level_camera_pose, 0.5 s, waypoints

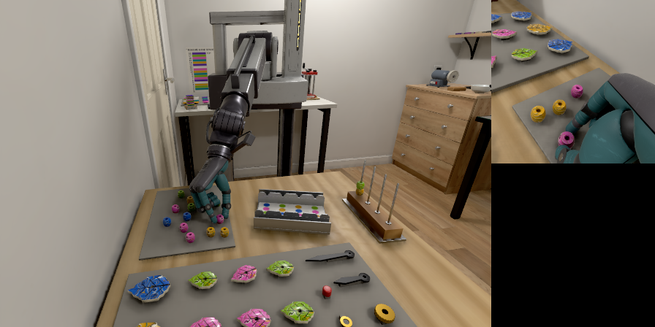R -68 349 499, 28 91 -32, -77 1 -64, 2, tips 15 32 122, 16 62 122, 6 36 87, -9 31 78, -18 32 70. Camera 372, -1 40 92, 100 2 0
R483587375528591468423501436002t500500500i500500500m500500500r500500500l500500500

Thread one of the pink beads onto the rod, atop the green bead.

R488577375527591468423501436000t501512496i502488497m500497492r500498493l502498492
